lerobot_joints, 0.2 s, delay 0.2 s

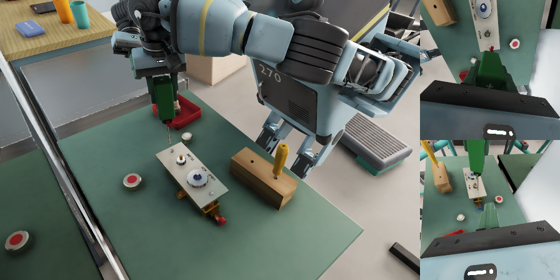R joints 101 72 -65 114 -60 53 -56, 493 -226 1099, 31 77 -55, 94 -15 31, 0. L joints 140 -1 -98 66 117 -93 134, 506 -53 1125, -1 0 -100, 93 -37 -1, 42. Torso joints 430. Base. Camera 767 456 1517, -45 -56 -69, -79 61 2
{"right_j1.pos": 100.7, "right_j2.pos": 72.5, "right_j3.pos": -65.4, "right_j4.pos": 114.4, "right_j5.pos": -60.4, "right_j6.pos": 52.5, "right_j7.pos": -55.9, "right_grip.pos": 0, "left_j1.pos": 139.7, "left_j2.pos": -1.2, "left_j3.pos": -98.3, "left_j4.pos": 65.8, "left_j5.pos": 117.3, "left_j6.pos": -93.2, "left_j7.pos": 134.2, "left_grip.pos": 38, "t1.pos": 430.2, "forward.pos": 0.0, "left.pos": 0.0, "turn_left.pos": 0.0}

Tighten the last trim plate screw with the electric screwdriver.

{"right_j1.pos": 100.6, "right_j2.pos": 72.5, "right_j3.pos": -65.4, "right_j4.pos": 114.4, "right_j5.pos": -60.4, "right_j6.pos": 52.5, "right_j7.pos": -55.9, "right_grip.pos": 0, "left_j1.pos": 138.6, "left_j2.pos": -0.6, "left_j3.pos": -98.7, "left_j4.pos": 68.2, "left_j5.pos": 116.4, "left_j6.pos": -91.6, "left_j7.pos": 135.6, "left_grip.pos": 27, "t1.pos": 430.3, "forward.pos": 0.0, "left.pos": 0.0, "turn_left.pos": 0.0}
